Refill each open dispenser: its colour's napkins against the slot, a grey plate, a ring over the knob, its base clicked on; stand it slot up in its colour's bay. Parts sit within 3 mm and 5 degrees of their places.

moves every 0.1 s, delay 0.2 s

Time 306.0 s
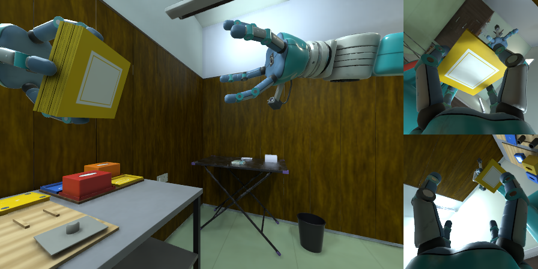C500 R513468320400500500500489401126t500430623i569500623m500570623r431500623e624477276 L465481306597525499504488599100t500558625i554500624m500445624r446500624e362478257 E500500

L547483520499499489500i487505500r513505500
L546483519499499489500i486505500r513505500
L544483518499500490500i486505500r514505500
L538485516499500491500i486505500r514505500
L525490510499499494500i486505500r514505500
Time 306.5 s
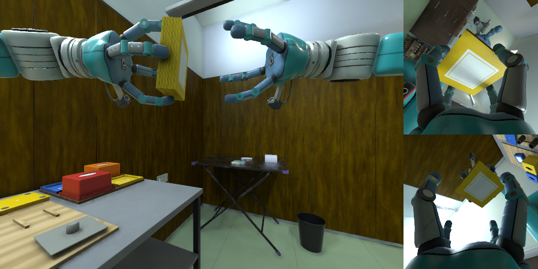C500 R513468320400500500500489401126t500430623i569500623m500570623r431500623e624477276 L489472316600506500501489599099t500558625i554500624m500445624r446500624e375483275 E500500

L513494504499499497500i486505500m500514500r514505500
Li486505500r514505500
L501498499i486505500r514505500
Li486505500r514505500
Li486505500r514505500
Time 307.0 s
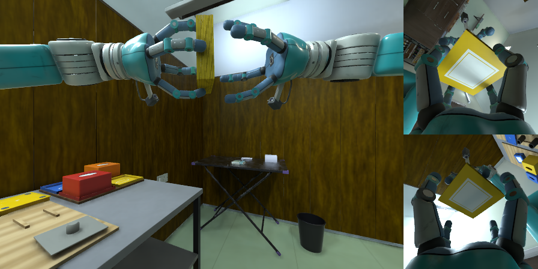C500 R513468320400500500500489401126t500430623i569500623m500570623r431500623e624477276 L499469320600499500500491600099t500557625i554500624m500445624r446500624e385486284 E500500

Li486505500r514505500
Li486505500r514505500
Li486505500r514505500
Li486505500r514505500
Li486505500r513505500
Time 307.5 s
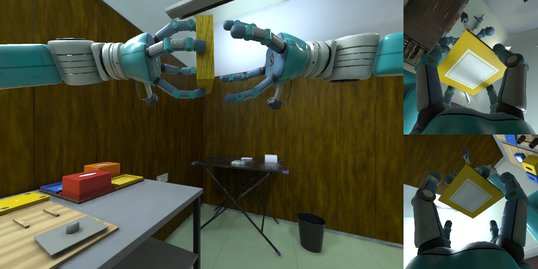C500 R513468320400500500500489401126t500430623i569500623m500570623r431500623e624477276 L499469320600499500500491600099t500557625i554500624m500445624r446500624e385486284 E500500

Li486505500r513505500
Li486506500r514506500
L500499498i486506500r514506500
Li486506500r514506500
Lt500492501i486506500r513506500
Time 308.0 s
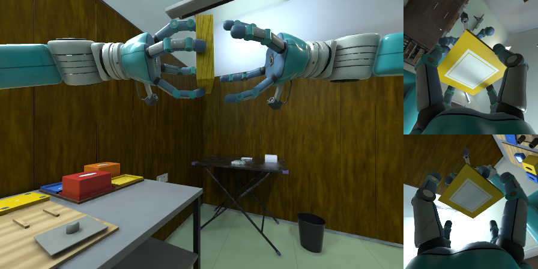C500 R513468320400500500500489401126t500430623i569500623m500570623r431500623e624477276 L499469320600499500500491600099t500557625i554500624m500445624r446500624e385486284 E500500

L500498499i486506500m500513501r513506500
Li486506500r514506500
R499498499 Li486506500r514506500
R497498499 Li486506500r513506500
R493498499499501500500 Li486506500r513506500
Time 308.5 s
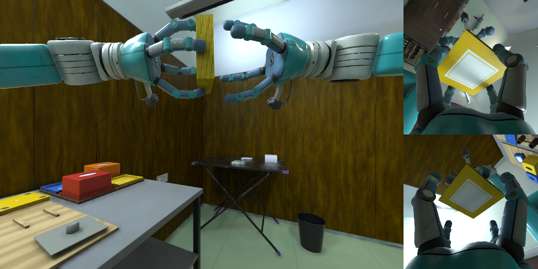C500 R513468320400500500500489401126t500430623i569500623m500570623r431500623e624477276 L499469320600499500500491600099t500557625i554500624m500445624r446500624e385486284 E500500

R488499498499501499500 Li486506500r513506500
R485499498499501499500 Li486506500r513506500
R485498498 Li486506500r513506500
R488499499 Li486506500r513506500
R493498499 Li486506500r513506500
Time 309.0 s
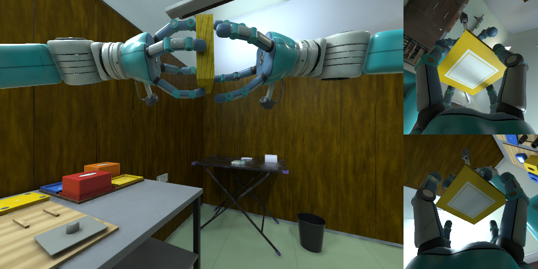C500 R507468320400501502498488401126t500430623i569500623m500570623r431500623e622476278 L499469320600499500500491600099t500557625i554500624m500445624r446500624e385486284 E500500

R497498499 Li486506500r513506500
Lt500491500i486506500r513506500
Li486506500r513506500
Rt500505500i496500500m500496500r504500500 Li486506500r513506500
Rt500513500i488500500m500489500r512500500 Li486506500r514506500
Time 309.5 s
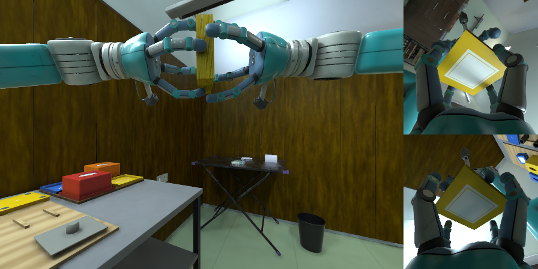C500 R505468320400501502498487401126t500430623i569500623m500570623r431500623e619475280 L499469320600499500500491600099t500557625i554500624m500445624r446500624e385486284 E500500

Rm500489500r512500500 Lt500492501i486506500r514506500
Rt500509500i490500500m500490500r510500500 Li486506500r514506500
Rt500505500i496500500m500497500 Li486506500r514506500
Ri497500500m500496500 Li486506500m501512500r513506500
Rt500496501i495500501m500495501r506500501 Li486506500r513506500
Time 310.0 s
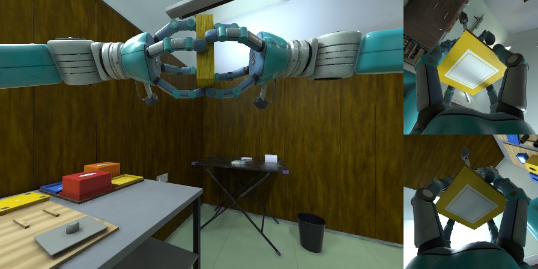C500 R505468320400501502498487401100t500444623i557500623m500558624r443500623e619475280 L499469320600499500500491600099t500557625i554500624m500445624r446500624e385486284 E500500

Rt500501502i487500501m500487501r514500501 Li486506500r513507500
Rt500507501i481500500m500481500r520500500 Li486506500r513507500
Rt500508501 Li486506500r513507500
Lt500491501i487506500r513507500
Li487506500r512507500
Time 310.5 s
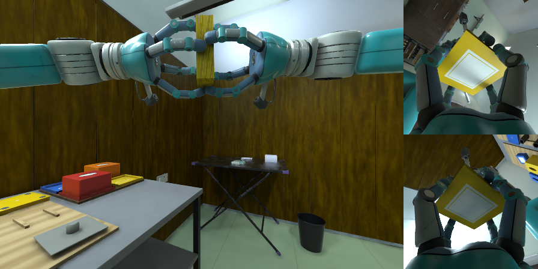C500 R505467320400501502498488401098t500444625i554500624m500555624r446500624e619475280 L499469320600499500500491600099t500557625i554500624m500444624r447500624e385486284 E500500

Li487506500r512507500
Lt500493500i491503500m500509500r509503500
Rm500484500 Lt500498500i497502500m500503500r503502500
Rt500505500i486500500m500485500r516500500 Lt500501500i501500500m500499500r499500500
Rt500504500i487500500m500487500r514500500 Lt500502500i502500500m500498500r497500500
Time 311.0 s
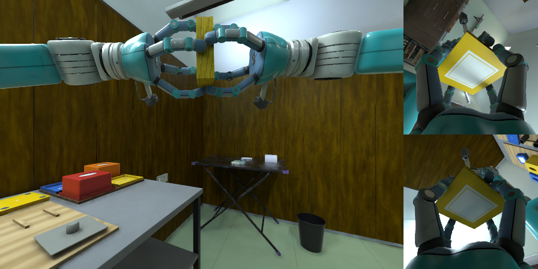C500 R505467320400501502498487401097t500444625i553500624m500555624r447500624e619475280 L499469320600499500500491600099t500557624i553500624m500445624r447500624e385486284 E500500

Rt500503500i488500500m500488500r513500500 Lt500503500i504500500m500497500r496500500
Rt500503500i489500500m500489500r512500500 Lt500504500i504500500m500496500r495500500
Rt500503500i490500500r511500500 Lt500511499i512500500m500489500r488500500
Rt500503500 Lt500509499
Ri491500500r510500500 Lt500505499i509500499r491500499
hold
Rt500504501i489500500r511500500 Lm500499499
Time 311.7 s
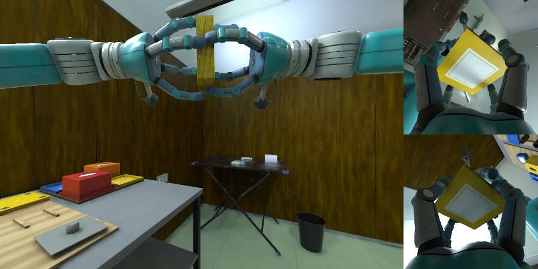C500 R505468320400501502498487401100t500442624i553500624m500556623r446500624e619475280 L499469320600499500500491600121t500569624i565500624m500434624r435500624e385486284 E500500

Rt500505501i488500500m500486501r513500500
Rt500506501i487500500m500485501r514500500 L499499499
Rt500507501i485500500m500483501r516500500 L497499499
Rt500508501i484500500m500482500 L494498499
Rr517500500 L488499498
L484499498
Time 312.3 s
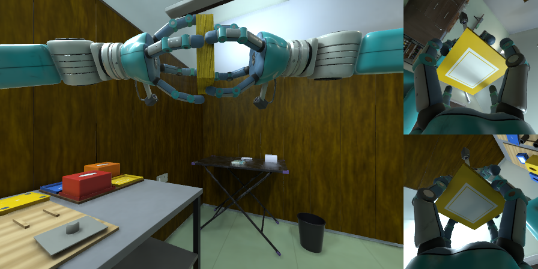C500 R505468320400501502498487401100t500442624i554500624m500556624r446500624e619475280 L498469320600499500500491600124t500569623i568500623m500431623r432500623e385486284 E500500

Rm500482500 L486499499
L492498499
L497499499
hold
hold
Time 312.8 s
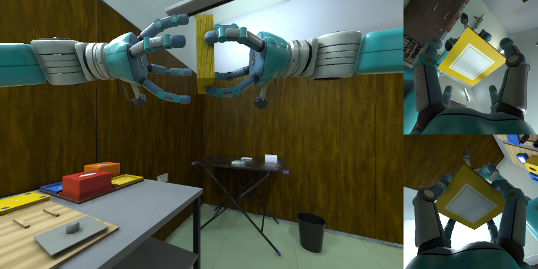C500 R505468320400501502498487401100t500443625i554500624m500556624r446500624e619475280 L492469320600499500500491600124t500569623i568500623m500431623r432500623e381487281 E500500

L500498499
B500500499
B504500493
B511500480
B518499465
R502499501 L502500501 B524498452
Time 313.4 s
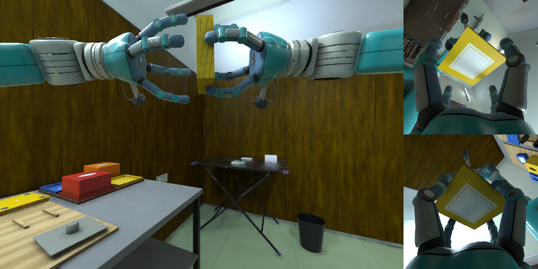C500 R505467320400501502498488401099t500443625i554500624m500556624r446500624e619475280 L492469320600499500500491600124t500569623i568500623m500431623r432500623e380487281 E500500

B530496444
B535494441
L501499501 B538493442
B539491447
B538489451
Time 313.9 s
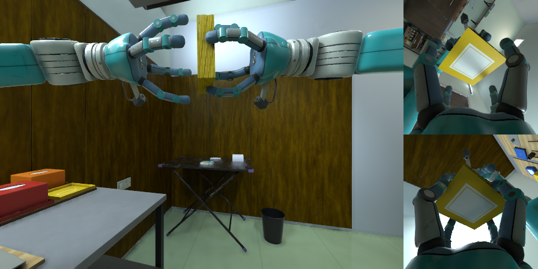C500 R505467320400501502498488401099t500443625i554500624m500556624r446500624e620475280 L492469320600499500500491600124t500569623i568500623m500431623r432500623e381487281 E500500

R500499499 B536487456
B532485463
B527483472
B520482484
L499498497 B513480498
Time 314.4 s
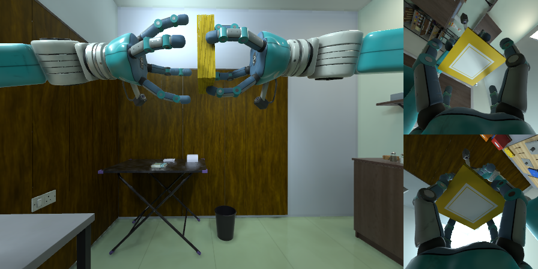C500 R505468320400501502498487401099t500443625i554500624m500556624r446500624e619475280 L492469320600499500500491600124t500569623i568500623m500431623r432500623e381487281 E500500

B507479511
R498498497 B508478516
R498498498 B519479509
Ri484501499m501482500r517501499 L502500502 B530479514
Ri484501499m501482500r517501499 B531480519
